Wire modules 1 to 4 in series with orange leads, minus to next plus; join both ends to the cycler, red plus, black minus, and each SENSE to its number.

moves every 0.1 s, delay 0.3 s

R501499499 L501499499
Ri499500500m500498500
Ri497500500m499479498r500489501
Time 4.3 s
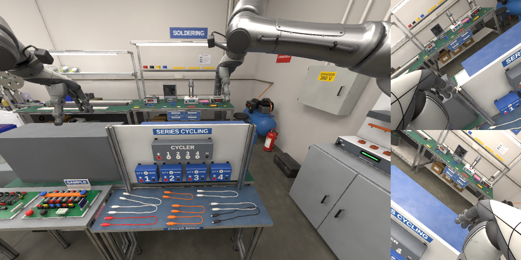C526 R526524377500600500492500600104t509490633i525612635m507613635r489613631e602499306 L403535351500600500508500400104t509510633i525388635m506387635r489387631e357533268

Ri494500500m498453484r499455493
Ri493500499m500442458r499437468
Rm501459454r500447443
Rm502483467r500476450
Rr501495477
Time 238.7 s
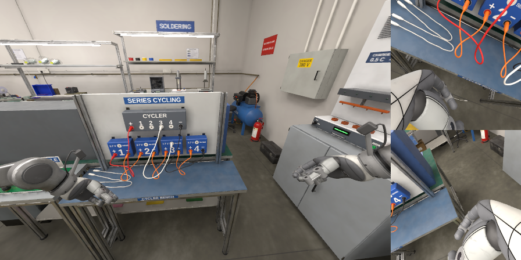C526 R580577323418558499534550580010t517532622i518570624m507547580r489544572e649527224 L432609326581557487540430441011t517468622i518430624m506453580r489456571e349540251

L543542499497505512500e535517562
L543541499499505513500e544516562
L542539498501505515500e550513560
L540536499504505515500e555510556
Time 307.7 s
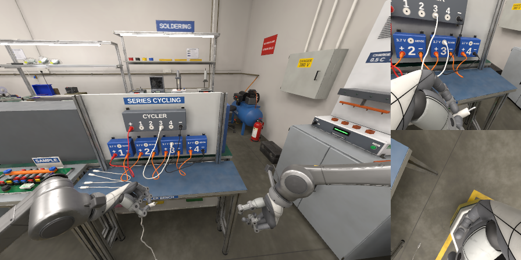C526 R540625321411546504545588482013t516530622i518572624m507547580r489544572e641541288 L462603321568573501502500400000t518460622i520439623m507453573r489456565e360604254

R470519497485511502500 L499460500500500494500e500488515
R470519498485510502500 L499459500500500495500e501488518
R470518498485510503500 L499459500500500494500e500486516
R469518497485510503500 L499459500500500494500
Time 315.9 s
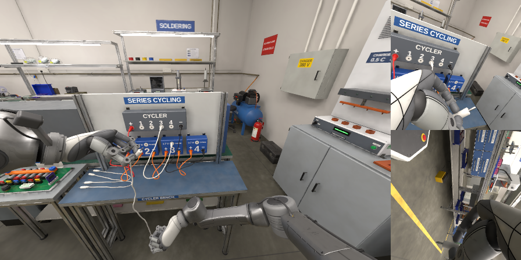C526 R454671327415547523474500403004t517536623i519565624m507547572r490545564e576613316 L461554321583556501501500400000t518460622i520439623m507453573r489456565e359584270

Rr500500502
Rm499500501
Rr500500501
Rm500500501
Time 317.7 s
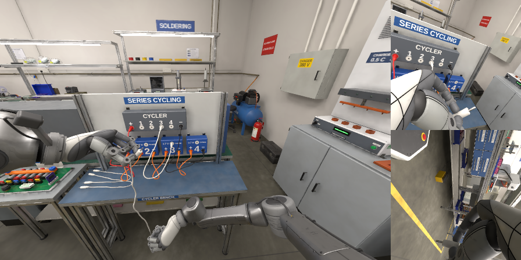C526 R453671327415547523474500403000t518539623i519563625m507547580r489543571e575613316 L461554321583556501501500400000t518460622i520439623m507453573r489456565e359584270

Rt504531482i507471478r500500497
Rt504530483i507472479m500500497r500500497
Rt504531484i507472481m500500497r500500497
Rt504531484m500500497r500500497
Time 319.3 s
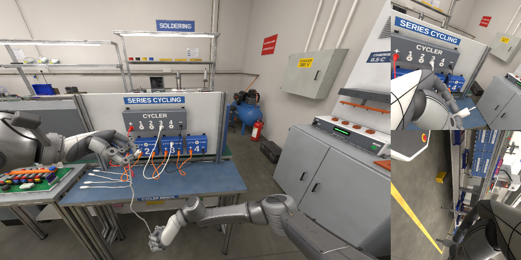C526 R453670327415548522475501403000t518541622i519561623m507548568r489547560e575612316 L459555321583556501502500400000t518460622i520439623m507453573r489456565e359584269

R510466498508490491500t504530483e495446524 L474515494500499503500
R511466499507490491500t504530483e494448520 L474517494499499503500
R511466499507490491500t504530483e492448517 L475518495499499503500
R510465499508490491500t504530483e489447514 L477520495500499503500
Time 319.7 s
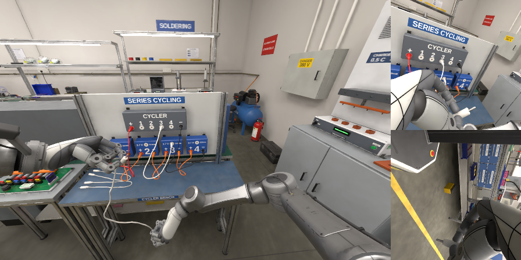C526 R457658327418554519487514402000t518541622i519561623m507548568r489547560e577595325 L449560319581558503503500400000t518460622i520439623m507453573r489456565e356588258

R509465499508490492500t504531483e489450510 L479523495500499503500
R510465500508490492500t504531483 L481525496500498503500
R510465499507490491500t504531483 L482527496500498503500
R509464500507490491500t504530483 L484528497499499503500
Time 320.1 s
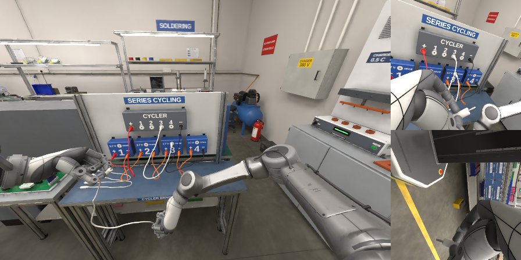C526 R462644326424563514504527404000t518541622i519561623m507548568r489547560e574572333 L438568317579561504505500400000t518460622i520439623m507453573r489456565e355595245

R509464500508491491500t504530483 L486528498499499503500
R508465501508491491500t504530482 L489528498500499503500e509519482
R508465501508490491500t504530482 L491530498500498503500
R508466502507490491500t504530482 L494531499499498503500
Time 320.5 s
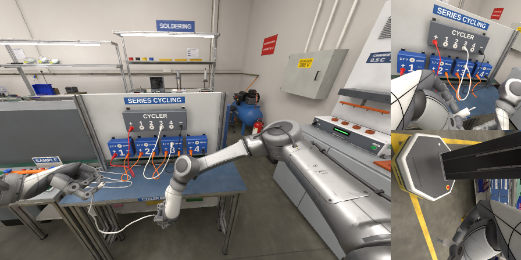C526 R466629327430571512521536409000t518541622i519561623m507548568r489547560e570550335 L429581317577564505507499400000t518460622i520439623m507453573r489456565e357604233

R507465503508490491500t504530483 L496531500499499503500
R507465504508491491500t504530483 L498531501500499503500
R507465505508491491500t504530482e485465489 L499532502500498503500
R506465506508491492500t504530482e485467488 L501532502500498503500
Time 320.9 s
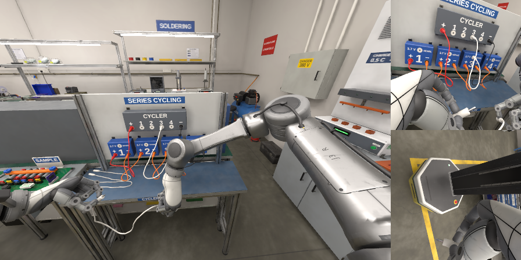C526 R470613328439579511541543420000t518541622i519561623m507548568r489547560e564527332 L425597317574567506510499400000t518460622i520439623m507453573r489456565e362613223

R506465507508490491500t504531482e485469487 L504532503500498503500
R505466509508491491500t504530482e485473487 L507532503500499503500
R504467511508491491500t504530482e485475487 L509531504500499503500
R504469513508491492500t504530482e484478488 L510529505500498503500
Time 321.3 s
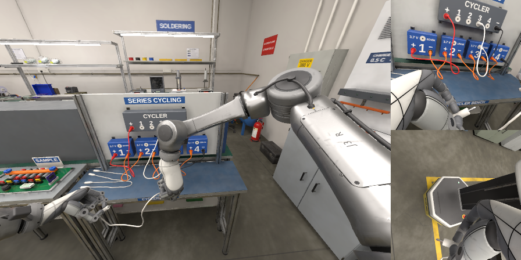C526 R473600330447584513555546431000t518541622i519561623m507548568r489547560e561515328 L425610318571570508512499401000t518460622i520439623m507453573r489456565e366618219

R504470515508491492500t504530482 L512528506500498503500
R503471518508491491500t504530482 L514528506500498503500
R501473521508491491500t504530482 L515527507500498502500e515516504
R500476524508491491500t504530482 L517526507500499502500e516517506
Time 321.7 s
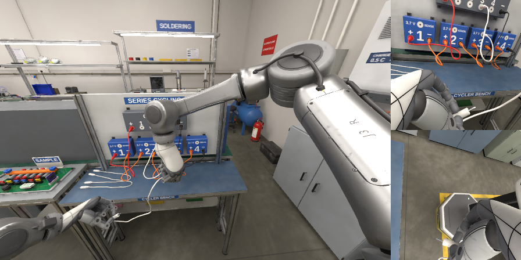C526 R475586336456588517570545445000t518541622i519561623m507548568r489547560e555504322 L429624320568573509514499401000t518460622i520439623m507453573r489456565e371624217

R499480526509490492500t504530482 L519525507500499503500e515515508
R498483529509490492500t504530482 L521523508500498503500e515513509
R498486531509491491500t504530482 L523522509500498503500e517514511
R497490532509491491500t504530482 L524521510500498503500e518514513
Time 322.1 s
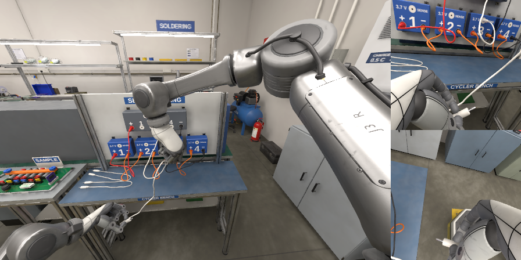C526 R475575346465591521583541461000t518541622i519561623m507548568r489547560e548497318 L435636324566575510516499401000t518460622i520439623m507453573r489456565e377630218

R497493533509491492500t504530482 L525520510500498503500e519514513
R497496533509491492500t504530482 L525517510500499503500e520514514
R497498533509491492500t504530482 L526516510500499503500
R496500533509491492500t504530482 L527515511500498502500
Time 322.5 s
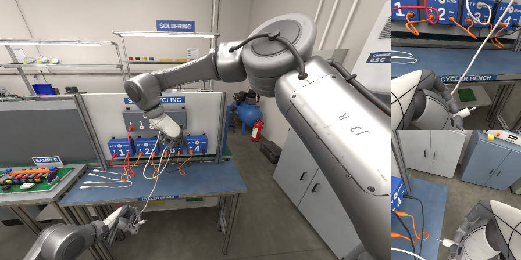C526 R474569361473592528592533478000t518541622i519561623m507548568r489547560e538497315 L445647328562577511518500402000t518460622i520440623m507453573r489456565e384636222

R496501533509491492500t504530482 L528513511500498502500
R497502532509491492500t504530482i506472482 L528512511500499503500
R498503530508492493500t504530482 L527510511500499503500e524511516
R498503526506494495500t504530482 L523507509499498502500e523510513
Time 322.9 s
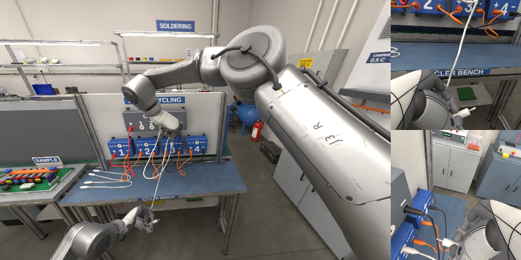C526 R473569376481591535597523495000t518541622i519561623m507548568r489547560e529500314 L456654333559580512520500402000t518460622i520440623m507453573r489456565e393642227

R499503521505496497500t503530482i506472481 L519505507500499502500e517507511
R500502513503497499500t503530482 L512503503
R500500504t503530482 L505500501
R501499499501500500500t503530482
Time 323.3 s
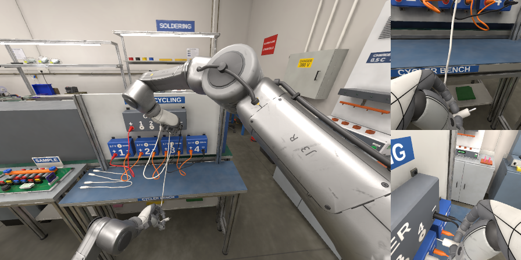C526 R471570389485590542599513507000t518541622i519561623m507548568r489547560e521506315 L467659338557582513522500402000t518460622i520440623m507453573r489456565e403647234

Rt504530482
Rt504530482
Rt504530482
Rt504530482
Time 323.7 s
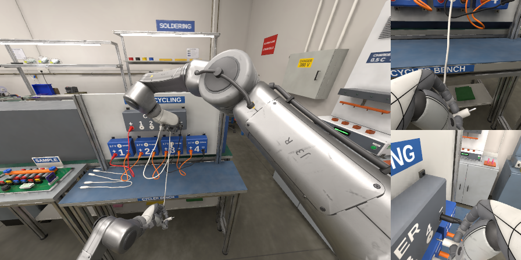C526 R471570391485589544599512508000t518541622i519561623m507548568r489547560e520508315 L469659339556582513522501402000t518460622i520440623m507453573r489456565e405648235

R502499499t504530482
Rt504530482
Rt504530482
Rt504530482
Rt504530482
Rt504531482
Rt504531482
Rt504530481
Rt504530481
Rt504531481
Rt504531482
Rt503530482
Rt504530481
Rt504531481
Rt504531481
Rt503530481
Rt503530481
Rt503530482
Rt503530482i506472482
Rt503530482
Rt503531481
Rt503531481
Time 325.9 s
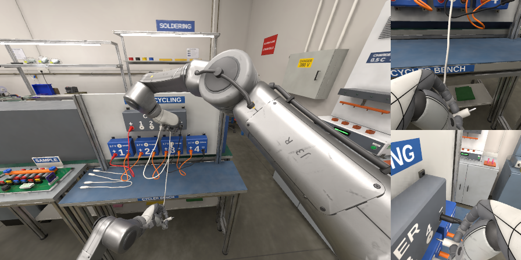C526 R471570391485589544599513508000t518541622i519561623m507548568r489547560e520508315 L469659339556582513522501402000t518460622i520440623m507453573r489456565e405648235

Rt503530481
Rt503530481
Rt503530481
Rt503530481
Rt503530481
Rt503530481
Rt503530481
Rt503531481
Rt503531481
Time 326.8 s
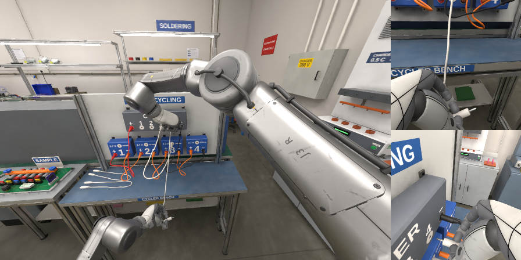C526 R471570391485589544599513508000t518542622i519561624m507548568r489547560e520508315 L469659339556582513522501402000t518460622i520440623m507453573r489456565e405648235

Rt503531481
Rt503530481
Rt503530481
Rt503531481
Rt503531481
Rt503531481
R501500500t503531481 L503493499
R501500502500502500500t503531481 L505484499
R501500503t503531481 L507477500
R501500502t503531481 L508475500e505500516
Rt503531481 L506481500
Rt503531481 L503491499
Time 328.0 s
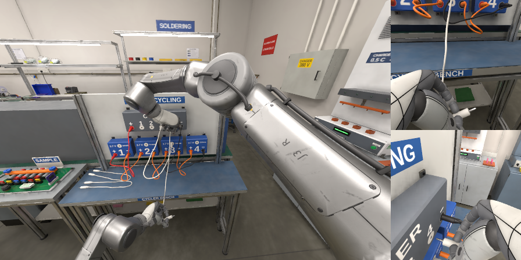C526 R471571392486589544599512506000t518542622i519561624m507548568r489547560e519510316 L470654339556582513522501402000t518460622i520440623m507453573r489456565e405647239

R501498499t503531481
Rt503531481
Rt503531481
Rt503531481
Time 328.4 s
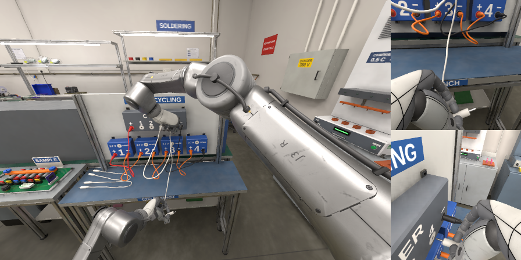C526 R471571393486589544599512506000t518542622i519561624m507548568r489547560e518510316 L472649339556582513522500402000t518460622i520440623m507453573r489456565e406647241

Rt503531481i506472481
R501499501t503531481
R501499503t503531480
R501500503t503531480
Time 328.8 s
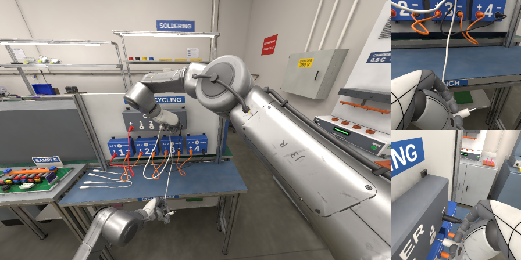C526 R471571393486589544599512506000t518542622i519561624m507548568r489547560e518510316 L472649339556582513522500402000t518460622i520439623m507453573r489456565e406647241

R501499503t503531480
R501498503499500500500t503531481
R501499503t503531481
R501500503t503531481
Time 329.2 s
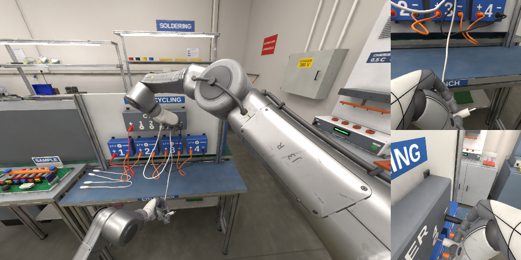C526 R471571394486589544599512506000t518542622i519561623m507548568r489547560e518512316 L472649339556582513522500402000t518460622i520439623m507453573r489456565e406647241

R502499503t503531481
R502499504t503531481
Rt503531481
Rt503531481
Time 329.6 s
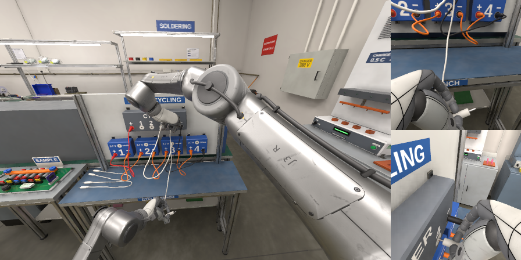C526 R471571396486589543599512506000t518542622i519561623m507548568r489547560e516514317 L472649339556582513522501402000t518460622i520439623m507453573r489456565e406648242

Rt503531481
Rt503531481
Rt503531481
R502500501500499500500t503531481
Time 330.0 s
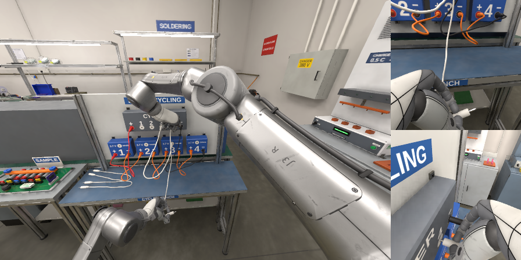C526 R471570397486589543599512506000t518542622i519561623m507548568r489547560e516515317 L472649339556582513522500402000t518460622i520439623m507453573r489456565e406648242

R502500501501497500500t503531481i506472482
R502500501501497500500t503531481
R502500502t503531481
R501500503t503531481
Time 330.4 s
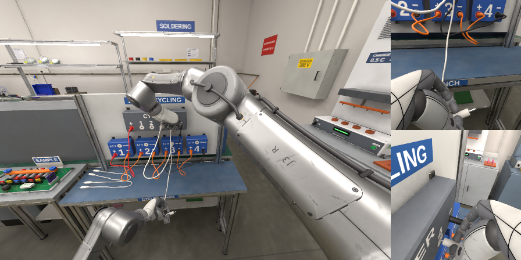C526 R471571397486589543599512508000t518542622i519561623m507548568r489547560e516514317 L472649339556582513522501402000t518460622i520439623m507453573r489456565e407648242

R501500504t503531481
R502500504t503531481
R502500505t503531481
R501500506t503531481
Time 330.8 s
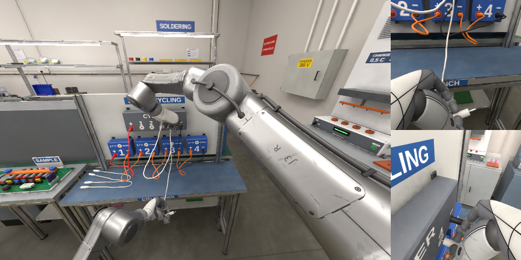C526 R470571397485589543599512510000t518542622i519561623m507548568r489547560e517514317 L472649339556582513522501402000t518460622i520439623m507453573r489456565e406648242

R501501506t503531481
R501501505t503531481
R502501506t502530482
R501501506t502531482
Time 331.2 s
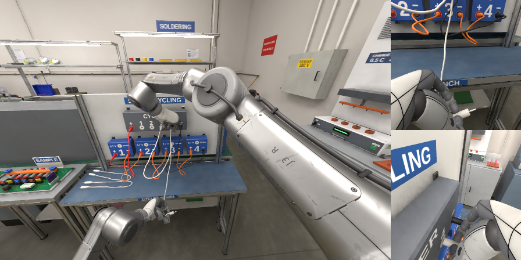C526 R470571398485589543599512509000t518542622i519561623m507548568r489547560e516515318 L472649339556582513522501402000t518460622i520439623m507453573r489456565e406648242

Rt504530483i507471479
Rt504530483
Rt504530483
Rt504530483i507472480
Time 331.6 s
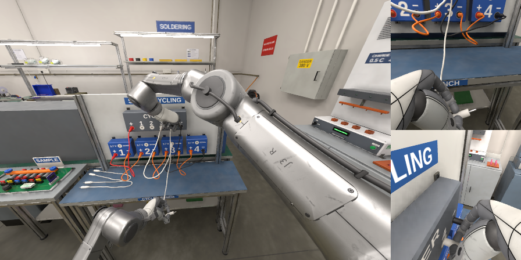C526 R470570399485589543599512509000t518542622i519561623m507548568r489547560e515516318 L472649340556582513522501402000t518460622i520439623m507453573r489456565e406648243

R502501504t502518493i504483491 L501502501
R502500500t500502500i500498500 L503507501t500497499
R501500498t500499500i500501500 L504512501t500502501i499498502m499500508r500501506
R501500498 L504512501t500499501i499501502
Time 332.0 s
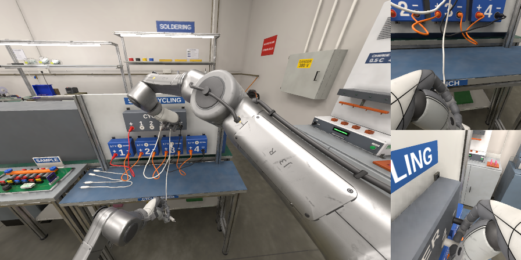C526 R470570399485589543599512509000t518541622i519561623m507548568r489547560e515516318 L472649340556582513522501402000t519457621i520443622m507453573r489456565e406648243

Ri500500499 L503507499t500498501i500502501
Rt500500499i500501500 L501501498t500499500i500501500
Rt499497500i499504500 Lt500496499i501504498m500500499r500500499
Rt499492500i499507500m500499505r500498505 Lt501493497i502508496m500500497r500500497
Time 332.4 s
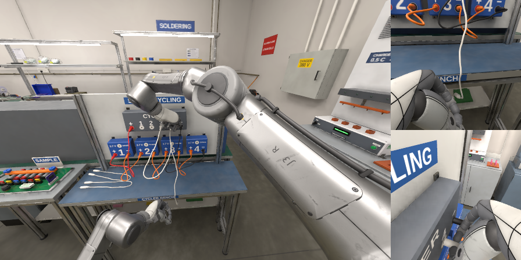C526 R470570398485589543599512510001t518539622i519563623m507548568r489547560e516514317 L473654339556582513522500402000t519456622i519442624m506453580r489457571e407648240

Ri499507500m500499506r500497507 Lt501491496i502510495m500500496r500500497
Rt499496500i499503500m500500506r500497507 Lt500498499i500503499m500500496r500500497
Rm499500507r500499506 Li499502499m500500497r500500497
Rm499500506 Lt500499500i500501499m500500497r500500497
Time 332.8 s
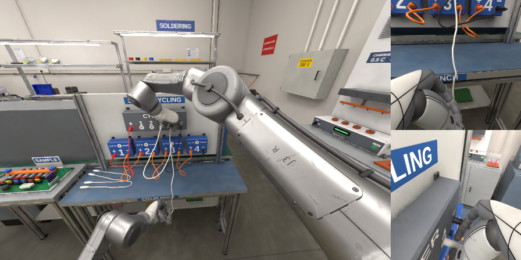C526 R470570398485589543599512510008t517534622i518568623m507548570r489546563e517514317 L473654339556582513522500402000t519455622i520444623m506453578r489457569e407648240

Rm500499505r500500503 Lm500499497r500499498
Rm500500502 Lm500500499
Ri500499500m500500501 Li500502499
hold
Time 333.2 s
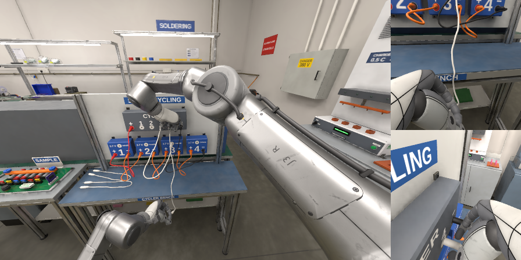C526 R470570398485589543599512510011t517531622i518570623m506547578r489544570e516514317 L473654339556582513522500402000t519456622i520443624m507453574r489457566e407648240

Rm500500501
hold
hold
hold
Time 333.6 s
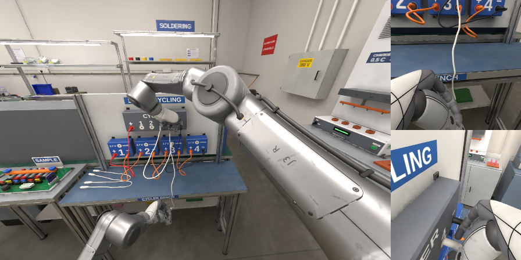C526 R470570398485589543599512510011t517532622i518570623m507547580r489544571e517514317 L473654339556582513522500402000t519456622i520443624m507453573r489456565e407648240

hold
hold
hold
hold
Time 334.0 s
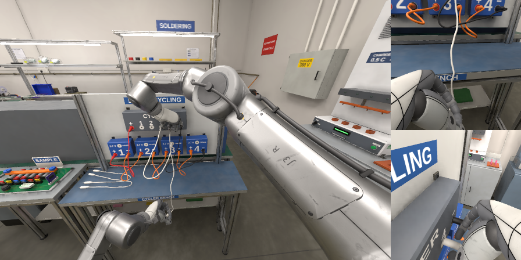C526 R470570398485589543599512510010t517532622i518570623m507547580r489544571e517514317 L473654339556582513522500402000t519456622i520443624m507453573r489456565e407648240

hold
hold
hold
hold
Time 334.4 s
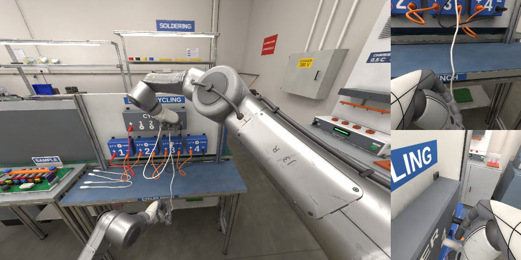C526 R470570398485589543599512510010t517532622i518570623m507547580r489544571e517514317 L473654339556582513522500402000t519456622i520443624m507453573r489456565e407648240

hold
hold
hold
hold
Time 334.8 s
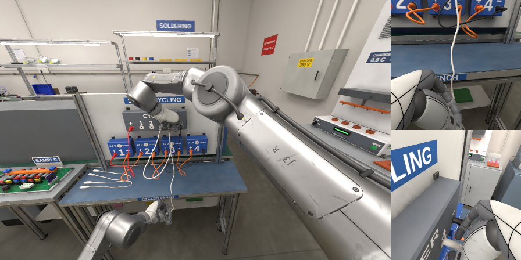C526 R470570398485589543599512510010t517532622i518570623m507547580r489544571e517514317 L473654339556582513522500402000t519456622i520443624m507453573r489456565e407648240

hold
hold
hold
hold
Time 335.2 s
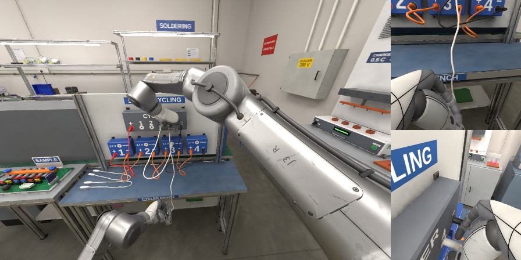C526 R470570398485589543599512510010t517532622i518570623m507547580r489544571e517514317 L473654339556582513522500402000t519456622i520443624m507453573r489456565e407648240

hold
hold
hold
hold
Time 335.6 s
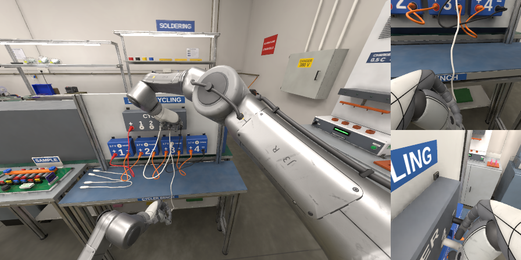C526 R470570398485589543599512510010t517532622i518570623m507547580r489544571e517514317 L473654339556582513522500402000t519456622i520443624m507453573r489456565e407648240

R502498497t500499500i500501500 L487494493t500500499i500501499m500500501r500500501
R502496494 L474490486t499505500i499495500m500500502r500500503
R503491489 L469487484500501500500t498511500i498489500m500500506r500501505e475490484
R504486485 L469486484t498511500i498488500m500500506r500501505e476490485
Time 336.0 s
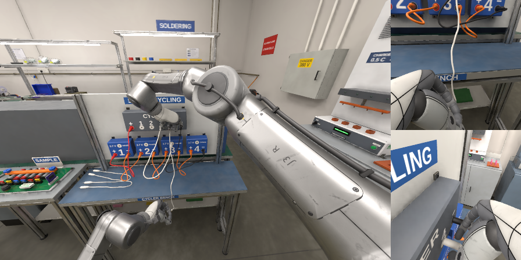C526 R470570398485589543599512510010t517532622i518570623m507547580r489544571e516514317 L472653339556582513522500402000t519456622i520443624m507453573r489456565e407648240

R506486477499502502500 L469485485t499508500m500501503e474488485
R507488470498504503500 L469485485m500500502e474486486
R507491467497506505500 L470484486500501500500e476485486
R507495466495508508500 L470483486e477485486
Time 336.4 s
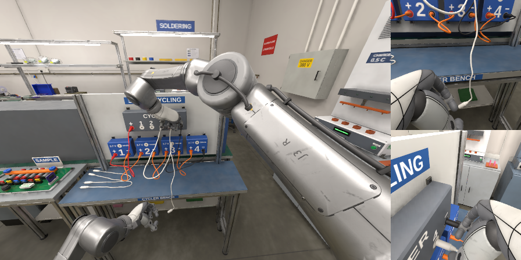C526 R471566393485589543599513509012t516531622i518571623m507547580r489544571e519509315 L458648332556582513521501402008t517466622i518432623m507453579r489457571e397644233

R507498466493510510500 L471481487e478484487
R508502467493512511500 L472481488e479483488
R508506467492513512500 L472480489500501500500e479482489
R508509467492513512500 L472478489e480482490
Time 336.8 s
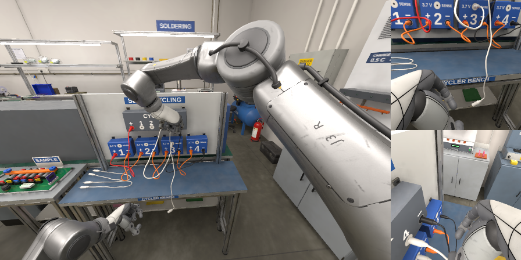C526 R474563379480589541597522498012t516531622i518571623m507547580r489544571e528499313 L445641326556582512521501402011t517468622i518430623m507453580r489457571e386638226

R508512469492513512500 L473477489e482481491
R508515470492512512500 L474476490499501500500e483482492
R508518472492512512500 L475475491
R508520473492513512500 L476474492
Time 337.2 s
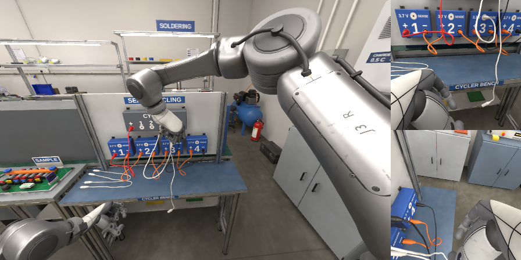C526 R476567364472589537590538477012t516531622i518571623m507547580r489544571e539495314 L432632322556582512520501402011t517469622i518430623m507453580r489457571e377630220

R507522475492513512500 L477473494
R507525476492513512500 L478471495500501500500
R507527478492512512500 L479470496
R506527480492512512500 L480469497e488484505
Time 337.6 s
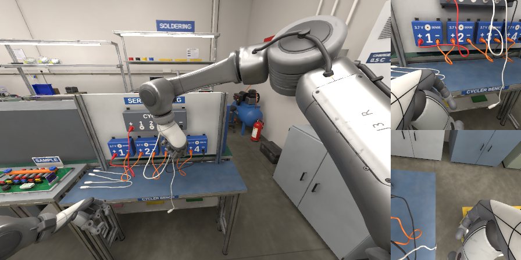C526 R479576351462586533573550454012t516531622i518571623m507547580r489544571e554497318 L419619318556582511519500402011t517469622i518430623m507453580r489457571e367620216

R506528482493513512500 L482468498e488484508
R506530484493513513500e524520509 L483467499500501500500e487482510
R505531485492512513500 L485465501e487480513
R505532487492512512500 L488467502
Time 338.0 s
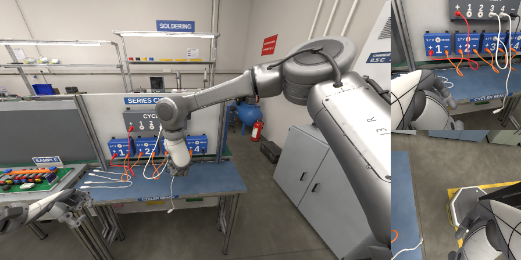C526 R481588342453582533553556437012t516531622i518571623m507547580r489544571e565504322 L410606317557582511518500402011t517469622i518430623m507453580r489457571e362612217

R505533489493513512500 L493480501
R504533491493513513500
R504533492493512513500 L501499499
R504534494493512512500
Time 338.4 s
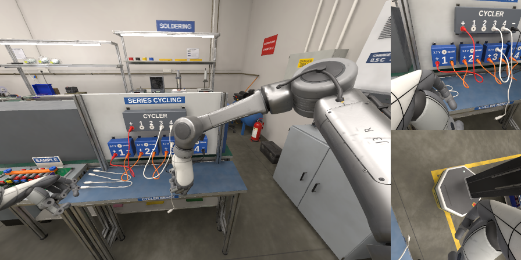C526 R482600337446577534533556424012t516531622i518571623m507547580r489544571e573511325 L404594317557582510517500402011t517469622i518430623m507453580r489457571e357605221

R503535496493513512500
R503535497493513512500
R502535499494513512500
R502534500494513513500
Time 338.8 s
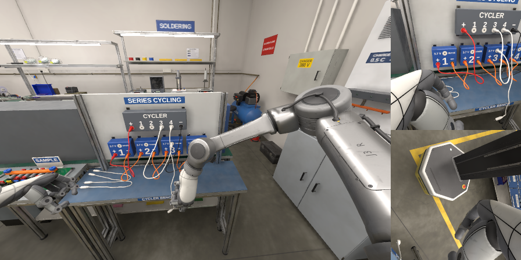C526 R483615335440571537507551415012t516531622i518571623m507547580r489544571e582525328 L404593317557582510517500402011t517469622i518430623m507453580r489457571e357604222

R501534501493512513500
R501535503493512512500
R500534506494513512500
R500534507494513513500
